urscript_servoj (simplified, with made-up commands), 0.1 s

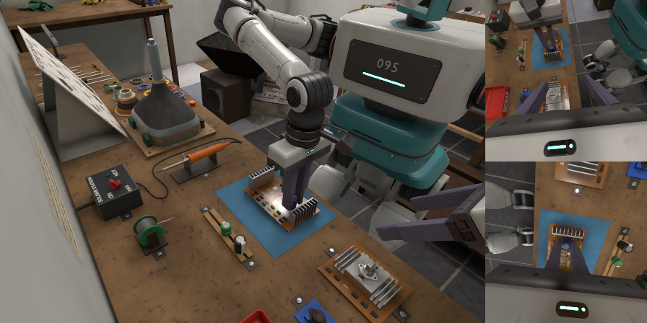R joints 109 12 -106 93 -71 78 -8, 430 -4 41, 0 0 -100, 100 -10 0, 20. L joints 112 70 -102 107 -46 75 -62, 400 198 135, -7 -64 -77, -99 11 0, 94. Torso joints 195. Base. Camera 822 253 517, -53 -57 -63, -73 68 0
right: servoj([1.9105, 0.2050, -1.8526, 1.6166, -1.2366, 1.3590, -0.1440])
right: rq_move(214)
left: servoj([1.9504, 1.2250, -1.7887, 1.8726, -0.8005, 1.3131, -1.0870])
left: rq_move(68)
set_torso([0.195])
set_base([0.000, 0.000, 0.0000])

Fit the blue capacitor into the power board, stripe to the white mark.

right: servoj([1.8966, 0.2033, -1.8620, 1.6165, -1.2483, 1.3458, -0.1434])
right: rq_move(255)
left: servoj([1.9486, 1.2226, -1.7893, 1.8685, -0.7996, 1.3134, -1.0892])
set_base([0.000, 0.000, 0.0003])
